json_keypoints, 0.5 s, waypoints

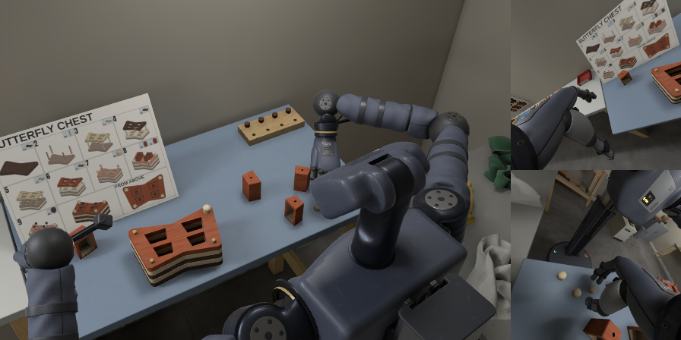R 420 -263 71, 0 1 -100, -82 57 0, 34, tips 15 22 124, 23 72 126, 6 71 125, -10 40 66, -22 39 60. L 420 450 252, 1 0 -100, -100 -10 -1, 96, tips 15 13 123, 24 -105 124, 6 -106 126, -10 -40 66, -21 -39 59. Base. Camera -297 500 1147, 57 -42 -71, -58 -81 1
{"right": {"points": [419.3, -264.3, 191.1, 441.9, -278.6, 71.0, 397.4, -247.7, 71.2], "thumb": [14.8, 22.3, 124.5], "index": [23.5, 71.7, 125.5], "middle": [6.5, 71.3, 125.3], "ring": [-9.9, 40.3, 65.8], "little": [-21.7, 38.7, 59.9]}, "left": {"points": [419.7, 449.7, 371.7, 362.6, 444.2, 251.4, 478.1, 455.4, 252.0], "thumb": [14.8, 12.8, 122.7], "index": [23.8, -105.5, 124.4], "middle": [6.5, -106.0, 125.5], "ring": [-9.7, -40.1, 66.3], "little": [-21.4, -39.0, 59.1]}, "base": [0.0, 0.0, 0.000]}

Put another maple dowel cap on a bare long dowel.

{"right": {"points": [416.5, -275.1, 166.3, 440.4, -288.4, 46.4, 393.5, -261.1, 46.3], "thumb": [14.6, 22.3, 124.4], "index": [23.4, 71.8, 125.5], "middle": [6.4, 70.9, 125.2], "ring": [-10.0, 40.3, 65.9], "little": [-21.5, 38.7, 59.9]}, "left": {"points": [420.0, 450.2, 372.0, 363.0, 444.7, 251.6, 478.4, 455.8, 252.3], "thumb": [15.0, 12.4, 122.4], "index": [23.9, -105.1, 124.9], "middle": [6.4, -106.2, 125.5], "ring": [-9.8, -40.4, 65.8], "little": [-21.2, -39.0, 59.2]}}
